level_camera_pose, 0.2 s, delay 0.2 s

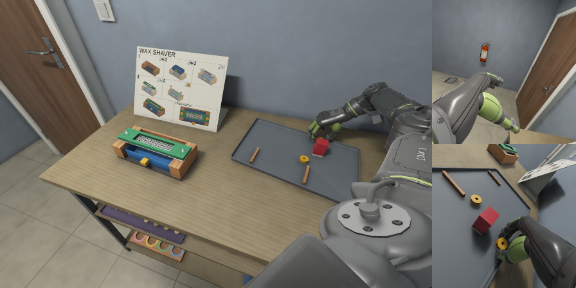R 408 494 550, 0 100 1, -97 0 22, 25, tips 15 27 125, 24 66 126, 6 66 126, -10 41 66, -21 39 59. L -464 21 132, -16 52 84, 98 20 6, 96, tips 15 12 123, 21 -106 124, 4 -106 125, -13 -107 122, -28 -104 102. Base. Head -35 43. Camera 515, 0 69 73, 100 0 0
R602623387500600501403500522025t500500500i500500500m500500500r500500500l500500500 L384505283484552584598520506096t500500500i500500500m500500500r500500500l500500500 B500500500 E500500

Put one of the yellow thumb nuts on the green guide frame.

R602623388500600501403500522007t501516495i499492498m500494498r500500497l500500498
